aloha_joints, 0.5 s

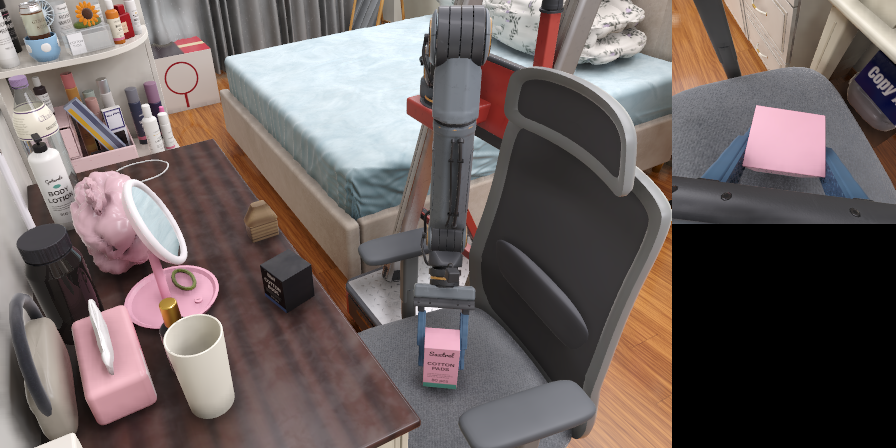R joints -54 60 122 0 -38 0, 405 469 558, 35 49 -80, 81 -58 0, 73. Torso joints 541. Camera 922 1119 1502, -33 -75 -57, -89 44 -6
[-0.949, 1.042, 2.127, 0.002, -0.671, -0.003, 0.57, 0.541]

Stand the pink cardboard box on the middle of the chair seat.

[-0.948, 1.058, 2.118, 0.002, -0.678, -0.004, 0.53, 0.541]
